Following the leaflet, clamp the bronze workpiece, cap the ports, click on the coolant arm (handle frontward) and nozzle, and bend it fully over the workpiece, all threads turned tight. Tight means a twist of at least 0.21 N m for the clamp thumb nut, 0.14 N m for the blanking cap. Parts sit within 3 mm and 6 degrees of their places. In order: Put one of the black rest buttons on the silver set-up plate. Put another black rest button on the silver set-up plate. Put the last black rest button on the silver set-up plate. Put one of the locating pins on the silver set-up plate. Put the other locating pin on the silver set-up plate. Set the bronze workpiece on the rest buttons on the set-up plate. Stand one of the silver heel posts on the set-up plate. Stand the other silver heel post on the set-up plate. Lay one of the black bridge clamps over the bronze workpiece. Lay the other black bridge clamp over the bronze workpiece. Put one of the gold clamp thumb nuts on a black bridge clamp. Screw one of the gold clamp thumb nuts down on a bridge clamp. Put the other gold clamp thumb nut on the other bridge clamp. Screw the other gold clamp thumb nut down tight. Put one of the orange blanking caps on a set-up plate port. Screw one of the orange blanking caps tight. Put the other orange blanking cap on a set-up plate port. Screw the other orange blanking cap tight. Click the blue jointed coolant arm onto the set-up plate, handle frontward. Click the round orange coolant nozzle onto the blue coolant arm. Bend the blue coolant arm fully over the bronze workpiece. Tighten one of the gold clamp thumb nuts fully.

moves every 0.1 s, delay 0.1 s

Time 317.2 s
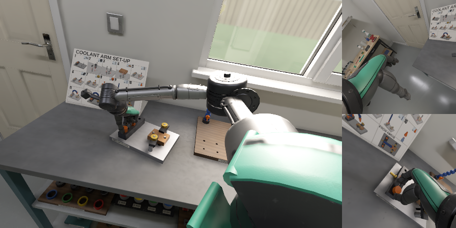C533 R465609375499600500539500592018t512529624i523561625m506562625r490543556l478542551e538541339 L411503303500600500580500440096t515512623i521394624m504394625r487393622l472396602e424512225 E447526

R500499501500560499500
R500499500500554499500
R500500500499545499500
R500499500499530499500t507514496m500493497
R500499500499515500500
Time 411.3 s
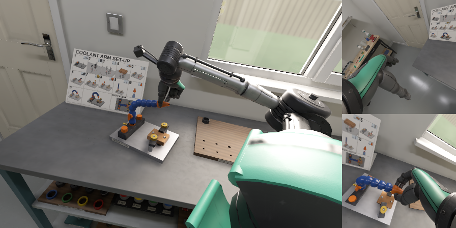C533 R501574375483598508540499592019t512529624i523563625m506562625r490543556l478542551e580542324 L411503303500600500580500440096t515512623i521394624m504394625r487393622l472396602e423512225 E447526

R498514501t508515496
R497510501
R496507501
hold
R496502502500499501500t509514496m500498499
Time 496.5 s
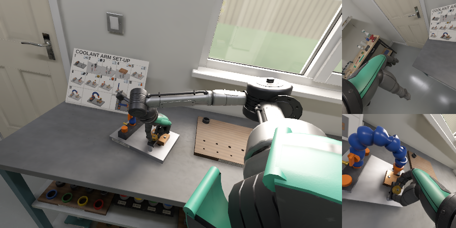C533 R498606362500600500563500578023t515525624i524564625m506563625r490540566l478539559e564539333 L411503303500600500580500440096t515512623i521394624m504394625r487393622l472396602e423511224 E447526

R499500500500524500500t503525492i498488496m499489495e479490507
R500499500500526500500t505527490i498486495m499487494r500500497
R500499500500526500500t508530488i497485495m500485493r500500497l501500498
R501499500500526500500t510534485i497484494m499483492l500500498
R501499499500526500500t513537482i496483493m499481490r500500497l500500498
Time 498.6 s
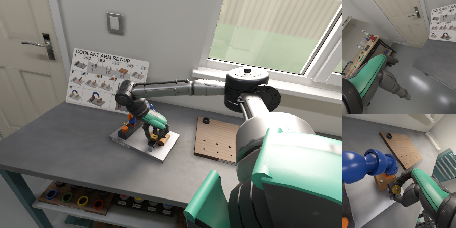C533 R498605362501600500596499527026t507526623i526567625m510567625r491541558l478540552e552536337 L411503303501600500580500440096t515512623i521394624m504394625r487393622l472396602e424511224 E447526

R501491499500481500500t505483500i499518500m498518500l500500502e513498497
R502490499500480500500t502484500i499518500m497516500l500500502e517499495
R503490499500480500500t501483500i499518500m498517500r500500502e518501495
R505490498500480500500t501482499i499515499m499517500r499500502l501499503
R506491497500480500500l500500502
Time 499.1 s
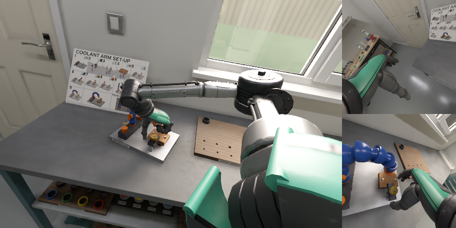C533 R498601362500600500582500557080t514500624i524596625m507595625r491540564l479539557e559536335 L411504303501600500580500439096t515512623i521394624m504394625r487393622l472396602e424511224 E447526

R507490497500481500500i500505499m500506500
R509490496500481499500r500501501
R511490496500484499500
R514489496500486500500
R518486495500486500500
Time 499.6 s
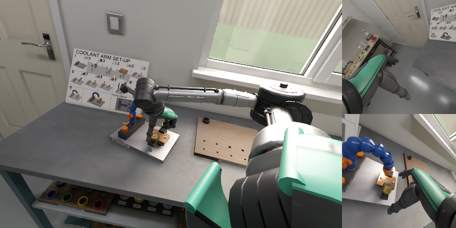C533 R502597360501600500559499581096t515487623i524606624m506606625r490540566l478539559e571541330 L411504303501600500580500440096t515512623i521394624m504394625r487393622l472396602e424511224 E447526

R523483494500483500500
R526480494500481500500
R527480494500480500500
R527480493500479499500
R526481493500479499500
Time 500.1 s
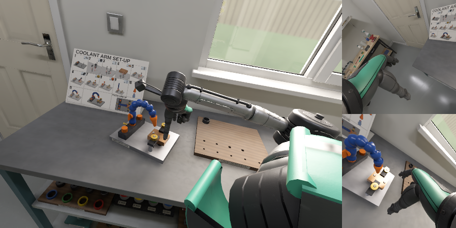C533 R513588357500600500532500595096t515487623i524606624m506606625r490540566l478539559e588553316 L411504303501600500580500439096t515512623i521394624m504394625r487393622l472396602e423511224 E447526

R526480493500480500500
R526480493499480500500
R525481493499480500500
R524482494500481500500
R519486495500485500500
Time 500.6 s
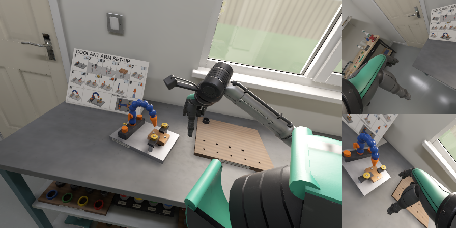C533 R526578354500600500496500600096t515487623i524606624m506606625r490541566l478539559e599563297 L411504303501600500580500439096t515512623i521394624m504394625r487393622l472396602e423511224 E447526

R513490497500490499500e502510488
R506495498500495499500
R502498499500498500500
hold
hold
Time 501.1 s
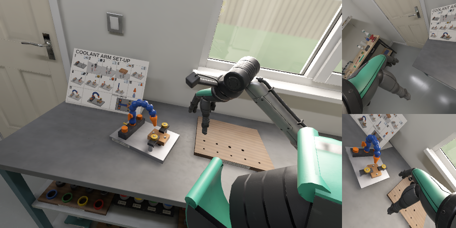C533 R532573352500600501480499598096t515487623i524606624m506606625r490540566l478539559e600568291 L411503303501600500580500440096t515512623i521394624m504394625r487393622l472396602e424511224 E447526

hold
hold
hold
hold
hold
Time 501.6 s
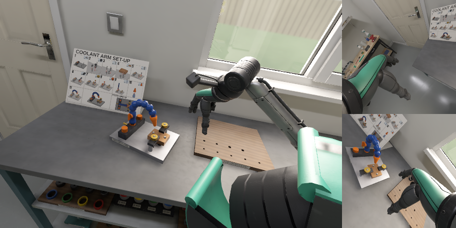C533 R532573352500600501480500598096t515487623i524606624m506606625r490541566l478539559e600568291 L411503303501600500580500440096t515512623i521394624m504394625r487393622l472396602e424511224 E447526

hold
hold
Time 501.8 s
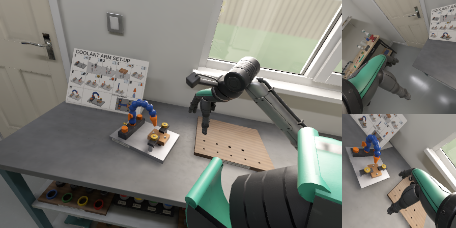C533 R532573352500600501480500598096t515487623i524606624m506606625r490541566l478539559e600568291 L411503303501600500580500440096t515512623i521394624m504394625r487393622l472396602e424511224 E447526

hold
hold
hold
hold
hold
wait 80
done
